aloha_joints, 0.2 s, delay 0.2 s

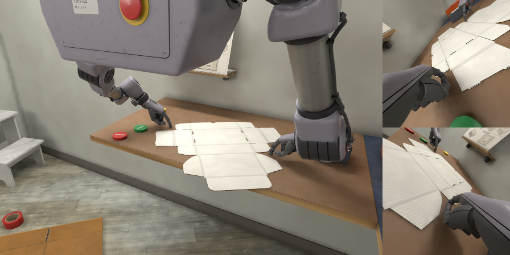R joints 19 14 53 -128 60 102, 528 -218 828, 0 0 -100, 59 81 0, 0, tips 33 78 94, 26 110 121, 5 41 64, -11 37 59, -27 36 54. L joints 31 25 26 -112 60 81, 544 369 828, 0 -1 -100, -63 78 -1, 0, tips 32 -78 94, 26 -111 122, 5 -40 64, -11 -38 58, -27 -36 54. Torso joints 587. Base. Camera -383 -290 1350, 81 42 -42, 46 -89 2
[0.535, 0.439, 0.448, -1.961, 1.046, 1.421, 0.00, 0.032, -0.078, 0.094, 0.026, -0.111, 0.122, 0.005, -0.040, 0.064, -0.011, -0.038, 0.058, -0.027, -0.036, 0.054, 0.331, 0.246, 0.930, -2.236, 1.054, 1.779, 0.00, 0.033, 0.078, 0.094, 0.026, 0.110, 0.121, 0.005, 0.041, 0.064, -0.011, 0.037, 0.059, -0.027, 0.036, 0.054, 0.587, 0.000, 0.000, 0.000]

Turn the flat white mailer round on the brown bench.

[0.545, 0.433, 0.416, -1.957, 1.031, 1.396, 0.00, 0.032, -0.078, 0.095, 0.026, -0.111, 0.121, 0.005, -0.040, 0.064, -0.011, -0.038, 0.059, -0.027, -0.036, 0.055, 0.335, 0.242, 0.904, -2.231, 1.035, 1.759, 0.00, 0.033, 0.078, 0.094, 0.026, 0.110, 0.121, 0.005, 0.041, 0.064, -0.011, 0.038, 0.058, -0.027, 0.036, 0.054, 0.587, 0.000, 0.000, 0.000]
